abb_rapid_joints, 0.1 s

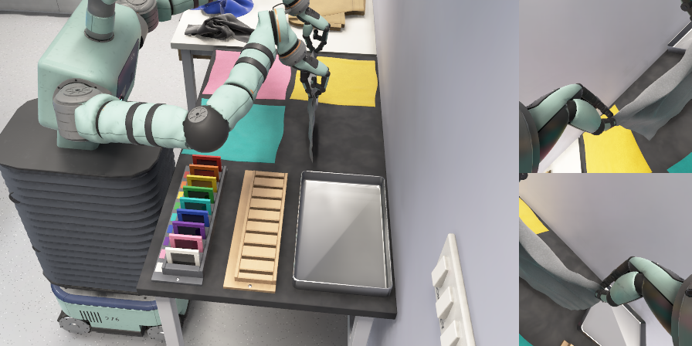R joints 107 44 -59 92 100 -113 104, 613 -49 210, 1 0 -100, 100 0 1, 0, tips 13 34 104, 14 45 104, 5 38 53. L joints 98 59 -52 100 102 -111 95, 611 149 212, 0 -1 -100, -100 0 0, 0, tips 12 -32 104, 14 -44 104, 5 -38 52. Torso joints 138. Base. Camera 597 -1111 973, -8 71 -70, 99 10 0
T_ROB_R: MoveAbsJ [107.0,44.5,-59.4,91.9,100.2,-112.8,103.9], vmax, fine, tool0;
T_ROB_R: g_MoveTo 0.0;
T_ROB_R: Set_thumb [12.7,33.6,103.6];
T_ROB_R: Set_index [13.8,45.5,104.4];
T_ROB_R: Set_middle [5.4,38.1,52.7];
T_ROB_L: MoveAbsJ [98.4,58.9,-51.6,99.9,101.8,-111.0,95.0], vmax, fine, tool0;
T_ROB_L: g_MoveTo 0.0;
T_ROB_L: Set_thumb [12.0,-31.6,103.5];
T_ROB_L: Set_index [14.4,-43.6,103.6];
T_ROB_L: Set_middle [5.1,-38.0,52.3];
Set_torso [137.6];
Set_base [0.0,0.0,0.0];

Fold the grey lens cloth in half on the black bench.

T_ROB_R: MoveAbsJ [108.8,46.3,-60.3,96.3,104.1,-115.0,108.4], vmax, fine, tool0;
T_ROB_R: Set_thumb [13.6,41.7,100.5];
T_ROB_R: Set_index [15.0,37.6,101.1];
T_ROB_R: Set_middle [5.3,38.1,52.5];
T_ROB_L: MoveAbsJ [99.7,61.4,-52.2,104.3,105.3,-112.8,98.8], vmax, fine, tool0;
T_ROB_L: g_MoveTo 0.5;
T_ROB_L: Set_thumb [13.7,-39.0,100.8];
T_ROB_L: Set_index [15.2,-38.3,101.5];
T_ROB_L: Set_middle [5.1,-37.3,53.1];
